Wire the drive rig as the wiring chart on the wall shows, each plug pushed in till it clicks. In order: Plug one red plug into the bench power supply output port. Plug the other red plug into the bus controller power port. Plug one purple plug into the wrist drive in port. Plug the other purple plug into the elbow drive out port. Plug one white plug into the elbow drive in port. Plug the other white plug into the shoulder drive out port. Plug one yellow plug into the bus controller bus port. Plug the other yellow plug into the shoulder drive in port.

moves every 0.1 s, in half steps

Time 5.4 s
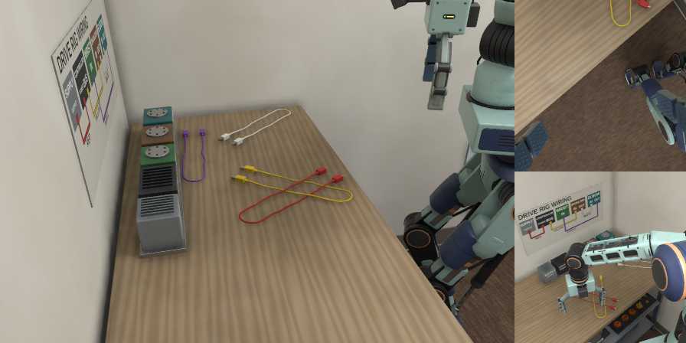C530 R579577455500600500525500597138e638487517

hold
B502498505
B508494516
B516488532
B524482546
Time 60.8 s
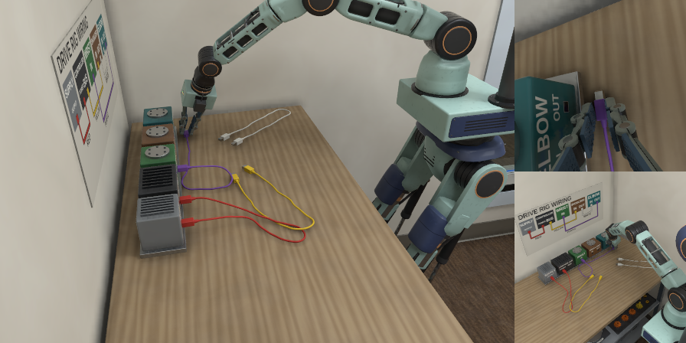C530 R438652588463587533591527530016e538546551

hold
R502498501
R502482501
R500462500
R498438499
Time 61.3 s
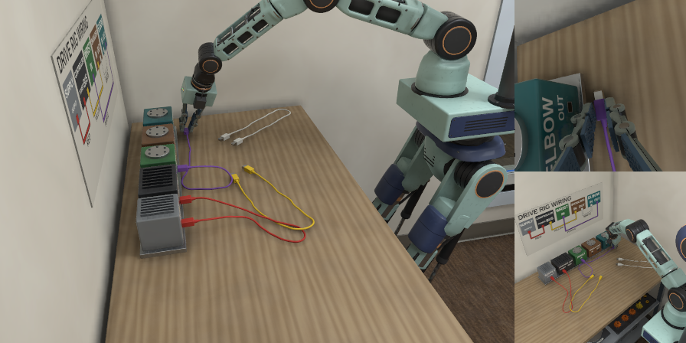C530 R438648588463587533591528530016e539543551

R498430499
R500452500
hold
hold
hold
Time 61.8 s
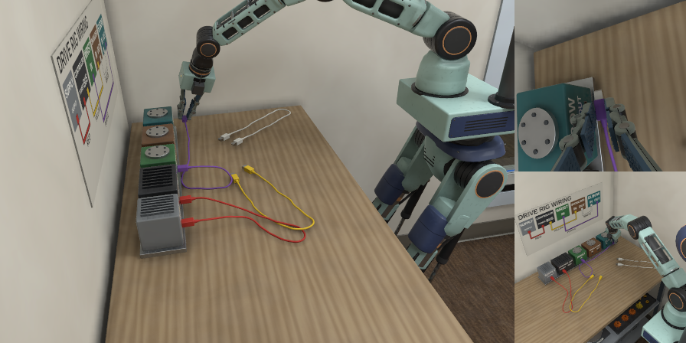C530 R438638588463587533592527530016e541538551

hold
R505496503500484500500
R510492506501468498500
R513488510499462497500
R514490508499462497500
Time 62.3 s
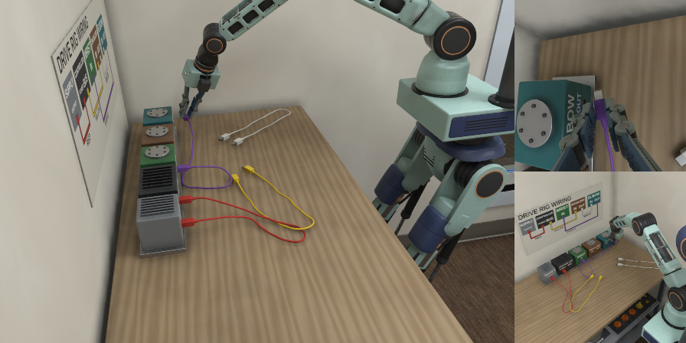C530 R440637589459587526585526546016e544533557

R514492508499462497500
R514492508499462497500
R514492508499464497500
R513492510501462498500
R516494509501462498500
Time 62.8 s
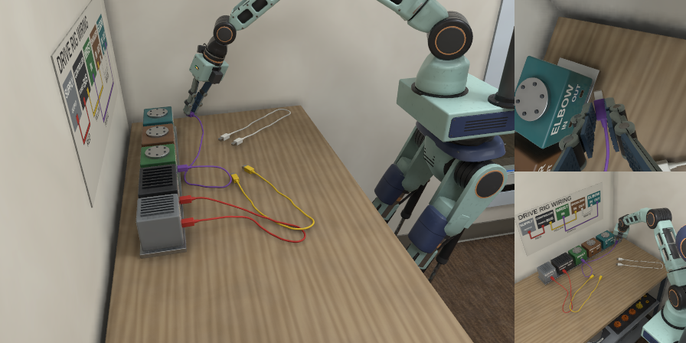C530 R443635591454588511564524573016e550528573

R514496508501462498500
R514498508499462497500
R515498511499462497500
R515500511501462498500e522520569
R514504508501462498500
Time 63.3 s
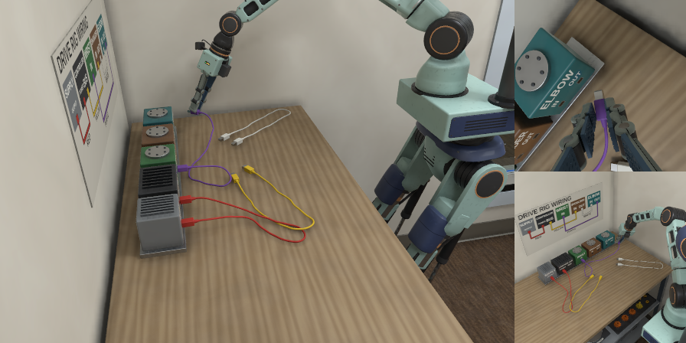C530 R448634594455589496535521591016e556530591

R511508509501464498500
R505512507502464501500
R500514504502462501500
R493514500503462499500
R488514497501462498500
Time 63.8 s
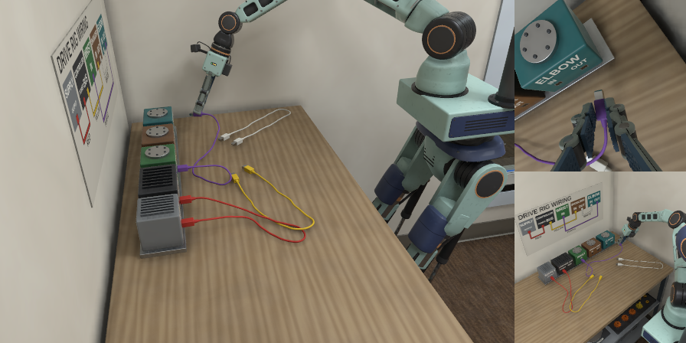C530 R448637595460590483501520598016e557540602

R485516498503464499500
R479518497502470501500
R472520493502476501500
R465518493502486501500
R465512493
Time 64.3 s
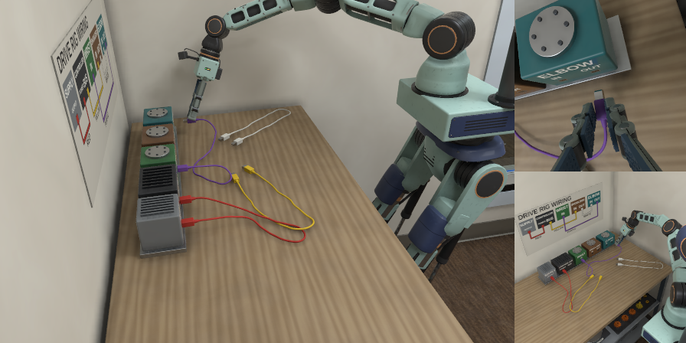C530 R442642594466590474476519595016e550556600

R478506494
R492502498
hold
hold
hold
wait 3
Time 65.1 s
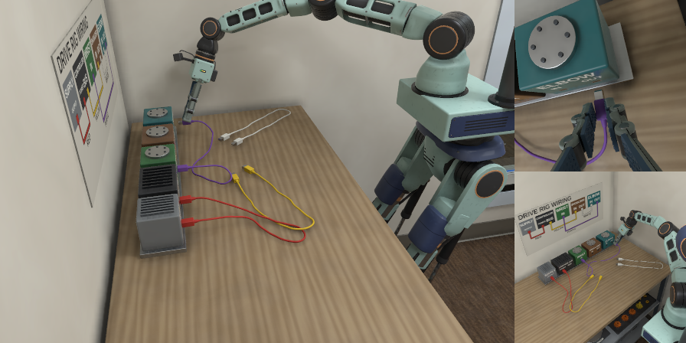C530 R439642593466590474476518595016e547559598

R497502498
R492504498
R490504497
R490502497
R490500497
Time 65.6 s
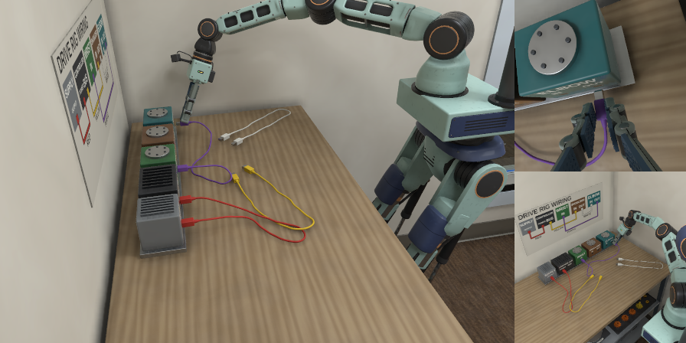C530 R437643593466590474476518595016e546561596

R489500498
R487500499
R486500496
hold
R496500500
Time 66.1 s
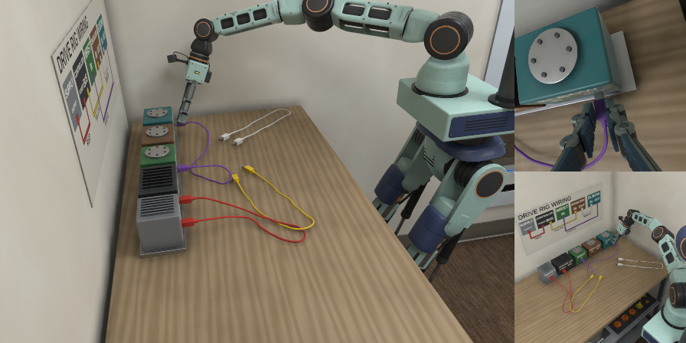C530 R435643592466590474476518595015e543566592

hold
hold
R491500499
R485500498500500500510
hold
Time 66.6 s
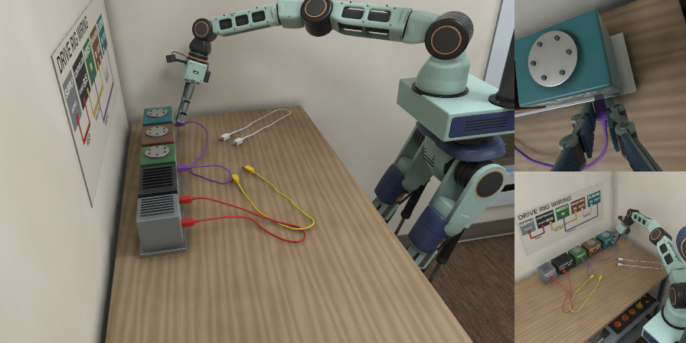C530 R433643592466591474476518595019e542568590

hold
hold
R500500500502502501500
R503502499510504503500
R508504498518506508500
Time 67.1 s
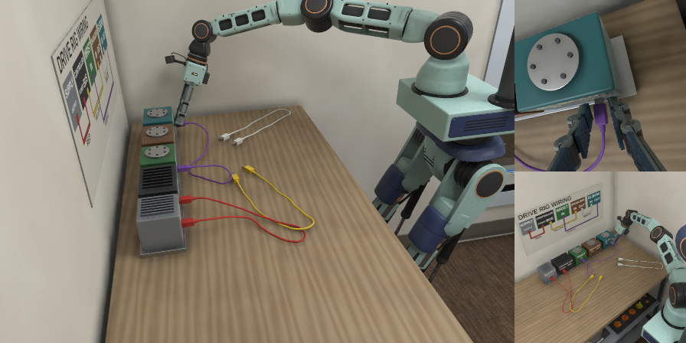C530 R433644592464591479478513597026e542566590

R513504498523508509500
R513506498521508508500
R506504497513504505500
hold
hold
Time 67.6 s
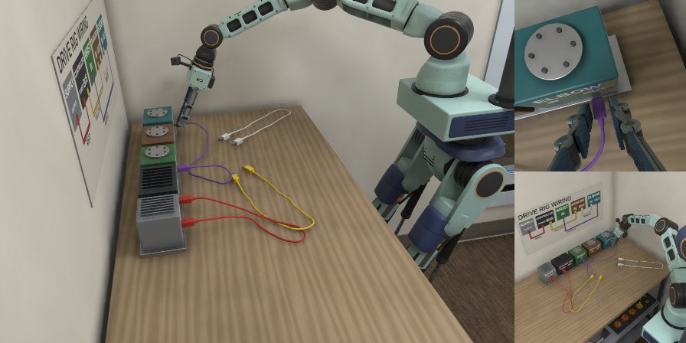C530 R435644592459591492482500598026e546551592

hold
R500500500500500500474
hold
hold
hold
hold
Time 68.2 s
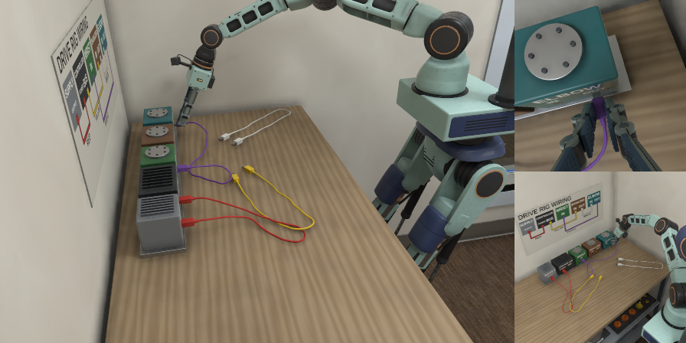C530 R435644592459591492482500598015e546551592

hold
R497500501
R491500499
R485500498
R482500499
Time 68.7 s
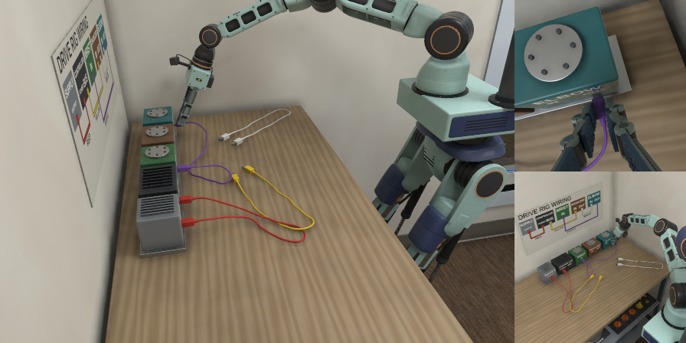C530 R434644592460591492481500598015e545553591

R479500497
R480500498
hold
hold
R496500500
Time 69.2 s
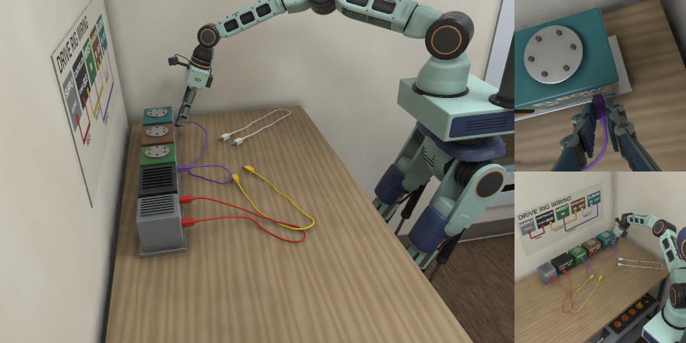C530 R434644591460592492481500598015e544554590

R506498501
R508498502
hold
hold
hold
R497498501499500502500
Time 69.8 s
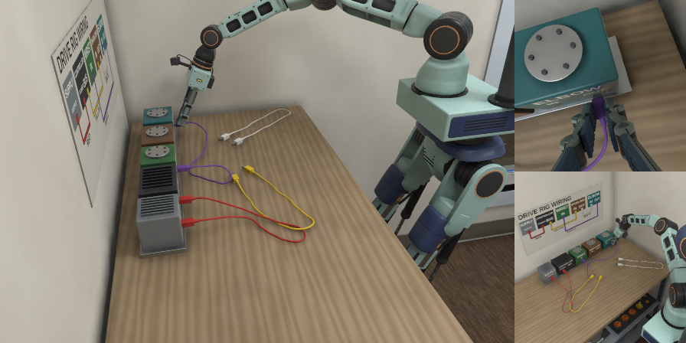C530 R434644591458591492482500598015e546551592

R489500498500498504500
R480500498499498506500
R474500497499500506500
R477500496
hold
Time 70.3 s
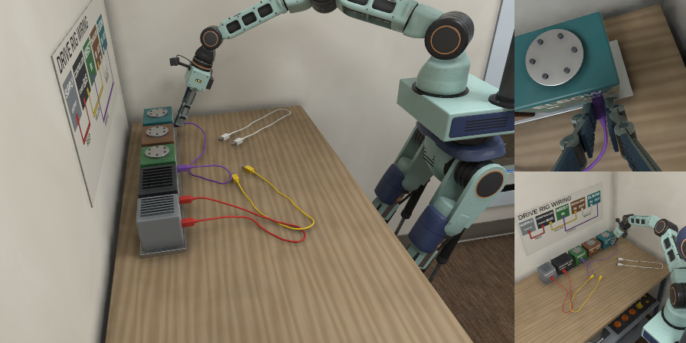C530 R433645591457590491481500598015e546553592

hold
hold
R496498500502500501500
R506498501501500498500
R508498502
hold
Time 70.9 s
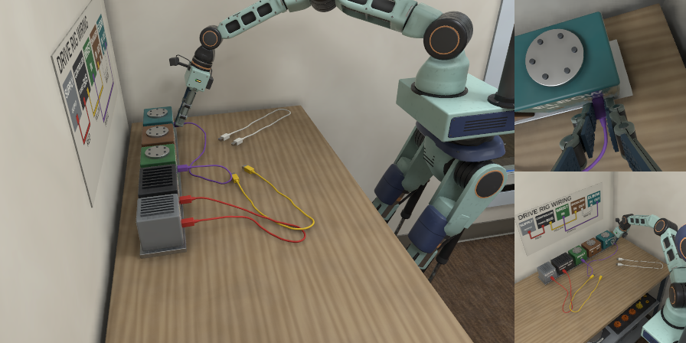C530 R433645591457590492481500598015e546552592

hold
R506498501501500498513
hold
hold
hold
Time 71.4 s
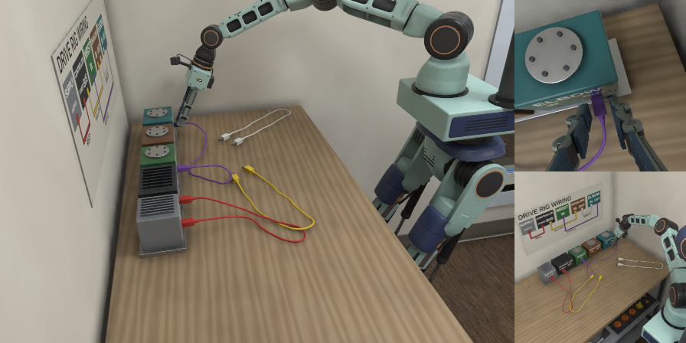C530 R434644592457590492481500598028e546551592

R505488499
R513466501
R525448501500494500500e527458521
R540444498498482499500
R551452495498472499500
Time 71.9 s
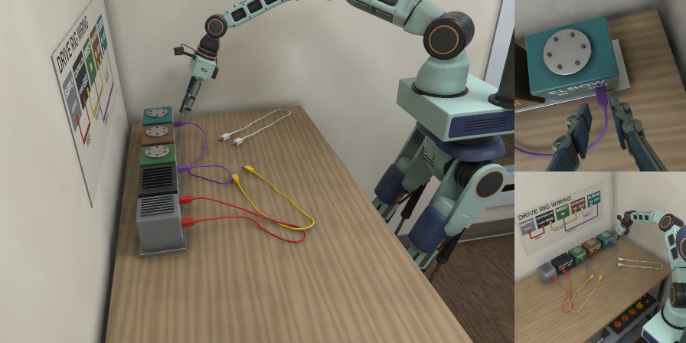C530 R439635592458590490476500597028e551543596

R562470490500466500500
R569490485501462498500
R570506483499462497500
R568516482498462499500
R568520482498460499500
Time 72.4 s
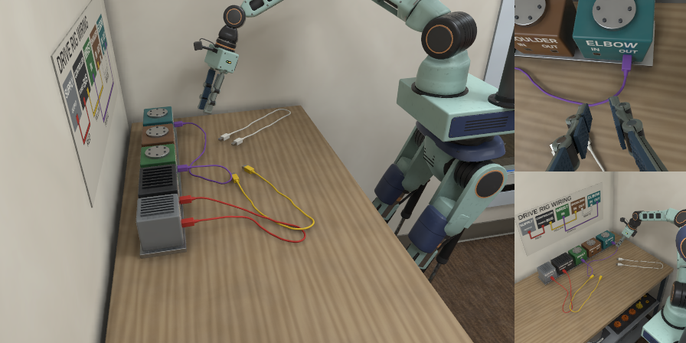C530 R457633588464590477445499583028e564536607

R567520484499462497500
R566524483499464497500
R550518485498472499500
R525508494498486499500
R505502499
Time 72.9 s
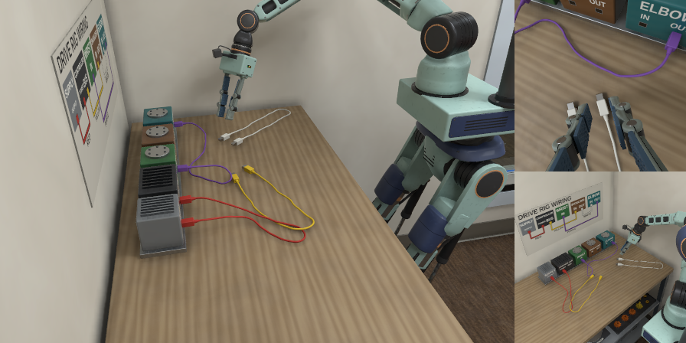C530 R471637584472590468425500566028e570538614

hold
hold
R498520499500498500500
R499540497500496500500
R499550497501494498500
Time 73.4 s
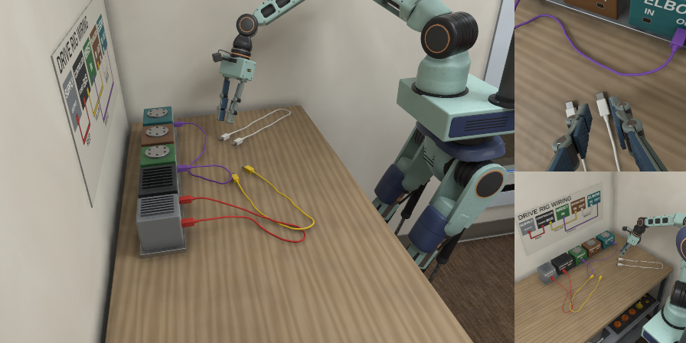C530 R471642584473591467424501564028e569541614

R499546497
R499542497502498501500
R500536500
R500528500e496522507
R500522500500498500500e499520506
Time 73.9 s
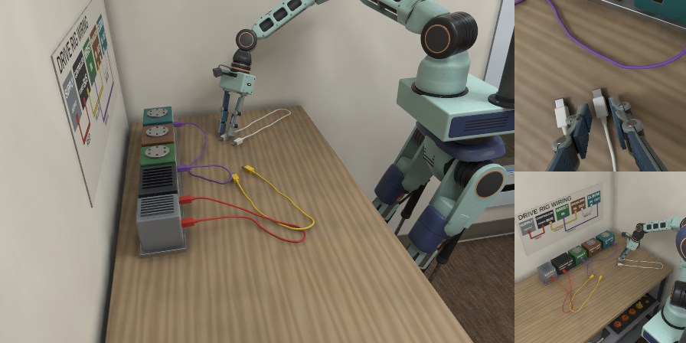C530 R471652583474591467422500563028e566547615

R502512501
R500504500500500500500
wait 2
R501504498
R500506500
R500508500
hold
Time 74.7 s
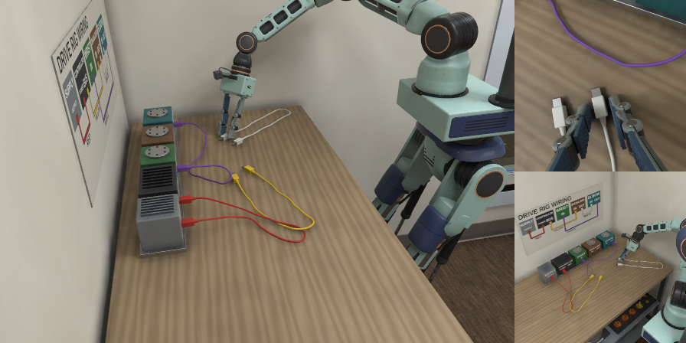C530 R471654584474591467422500562028e566549615

hold
R499504497
R498502496500500500490
R496502495500500500490
R497502498500500500490
R498502499500500500479
hold
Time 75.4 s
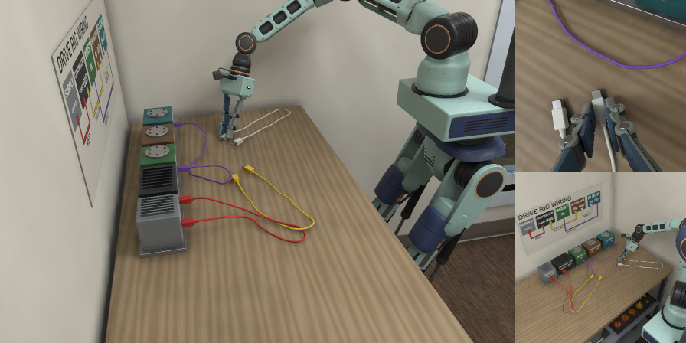C530 R470654583474591467422500562016e565549615

hold
hold
hold
R500498500
R500482500
R500460500
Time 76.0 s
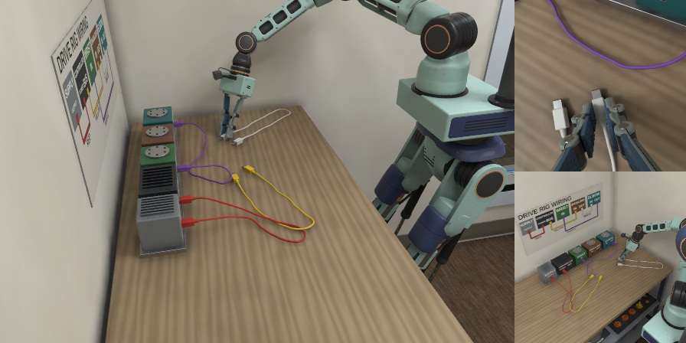C530 R470653583474591467422500562015e566548615

R500438500
R500432500
R499454502
R500484500
R498500499498500499500
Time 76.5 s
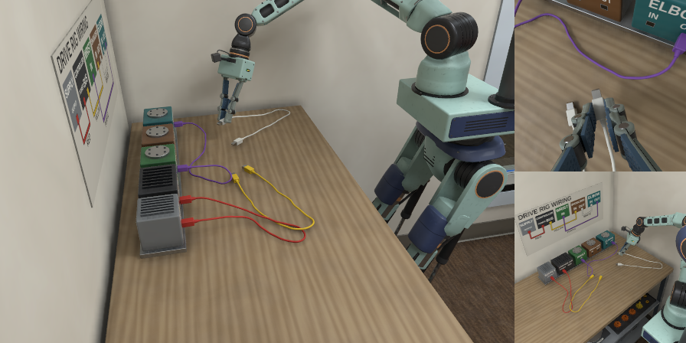C530 R470640583474591468422500562015e568540614

hold
hold
R487494499500514500500
R471486497501530498500
R465482493501536498500
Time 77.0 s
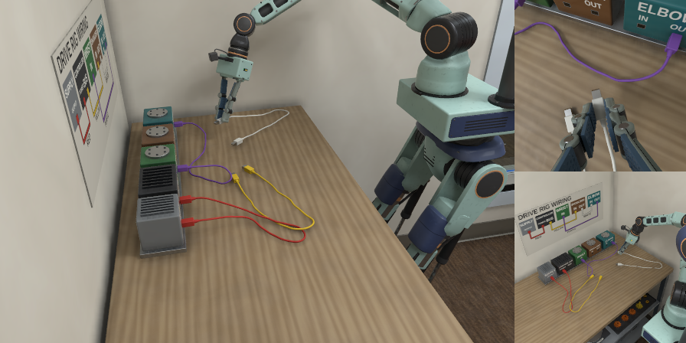C530 R467639583471591470429501570015e567539611

R464484495503536499500
R464492495502534501500
R462498494500534500500
R462506494501536498500
R466514494501534498500
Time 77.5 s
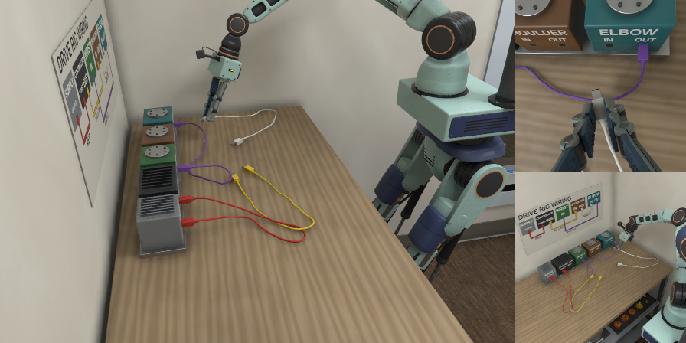C530 R457637581464591481456501590015e560533600

R468518495503534499500e471498458
R468522495502534501500
R466524494502528501500
R463526492500520500500
R463520492
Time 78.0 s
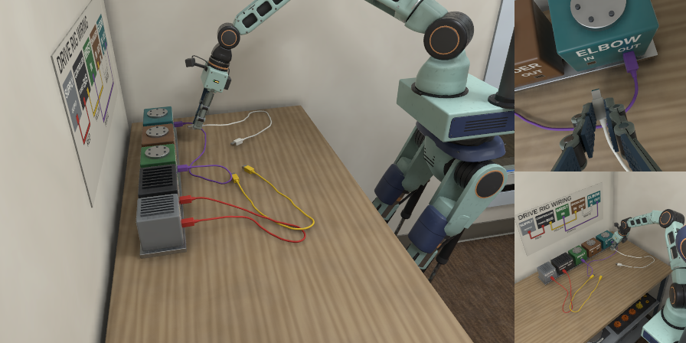C530 R448643580461592492481500598015e552536590

R466512494
R480504498
hold
R500500500
hold
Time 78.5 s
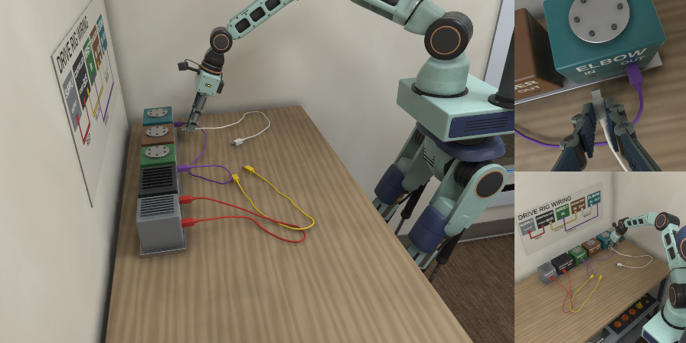C530 R443645579460592493482500598015e549540588

R498500499
R490500497
R483500497
R483500497
R488498497
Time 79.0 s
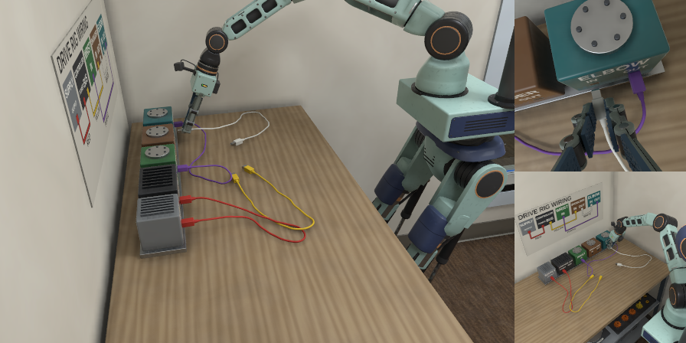C530 R440645578461592492482500598015e547543587

R489500498
R489500498
R488500497
R488498497
hold
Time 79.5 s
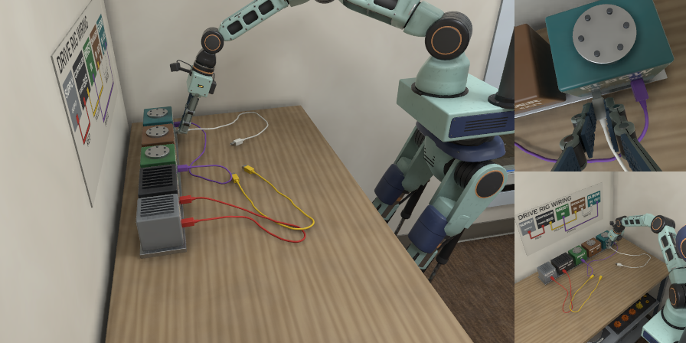C530 R438645578461592493482500598015e545545586

hold
hold
R491498499501500503500
R483500497
R477500496500502504500
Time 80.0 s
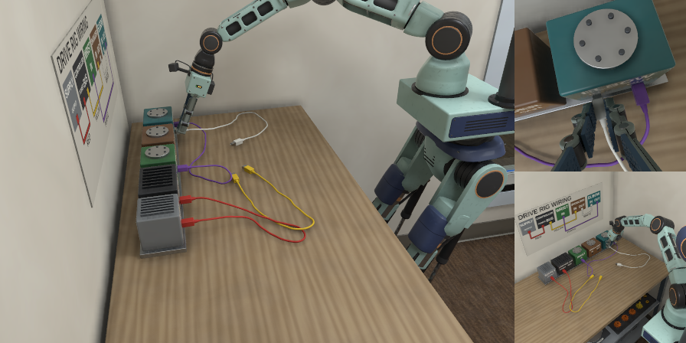C530 R436645578461592493482500598015e545546585

R477500496499502506500
R477500496
hold
hold
R496498500500500500500
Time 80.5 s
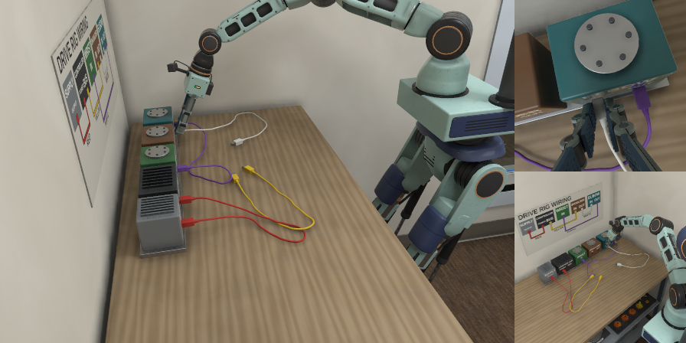C530 R435645577460591493482500598015e544548584

R504498500501500498500
R506498501
hold
hold
R504498500500500500513
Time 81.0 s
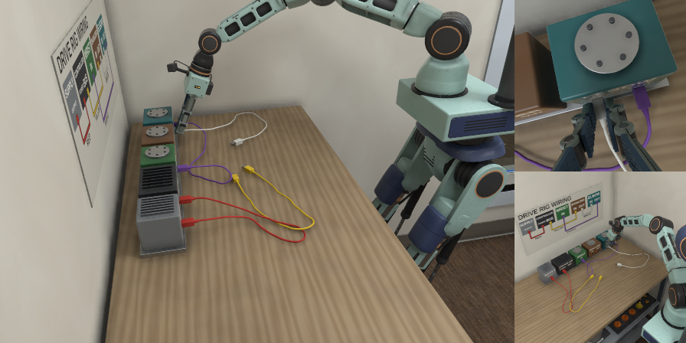C530 R435645577460591493482500598015e544547584

hold
hold
hold
R504490500
R512468503
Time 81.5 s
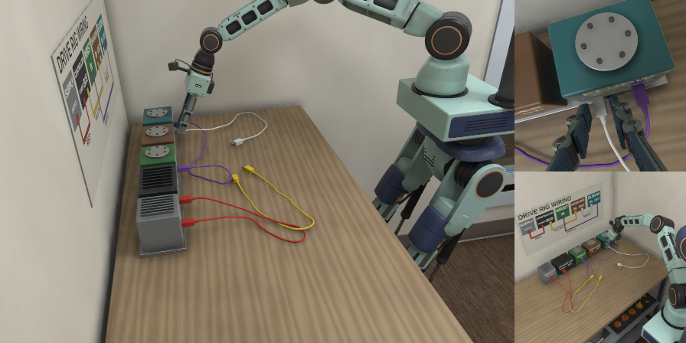C530 R436643577460591493482500598028e545546585

R524450502500496500500
R541444501500490500500
R559450498498482499500
R579466495498474499500
R592490493500470500500
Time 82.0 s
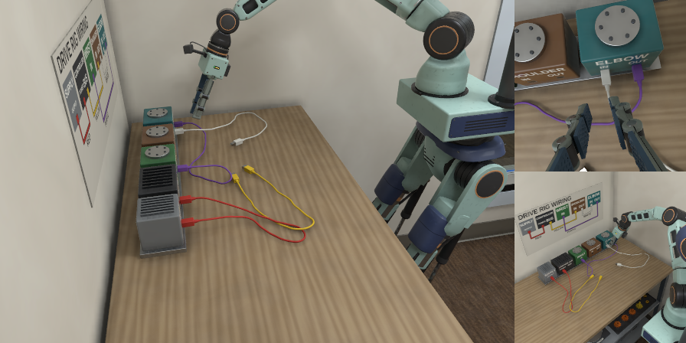C530 R452631577461591487468499595028e556531591

R597510489500468500500e561468554
R598522487498468499500
R594526490497468501500
R590526488497470501500
R578522490498474499500
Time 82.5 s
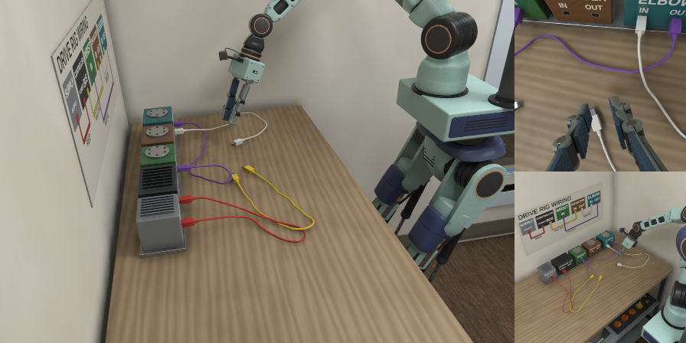C530 R477637574465591477443499582028e571524604

R555516493498482499500
R525508496498492499500
hold
hold
hold
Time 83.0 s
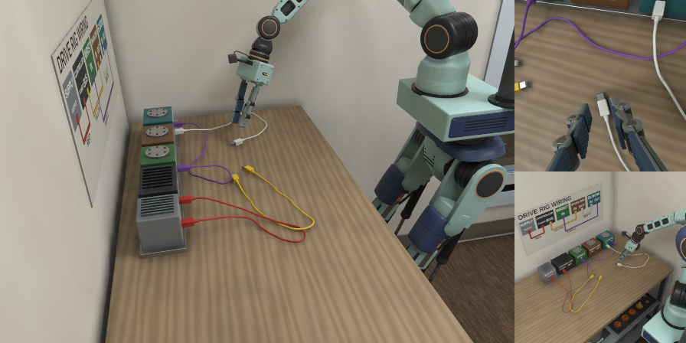C530 R482639574467591474438500578028e575524607

R498520499500498500500
R498538496
R497546498499498497500
R498542499
R500538500500498500500
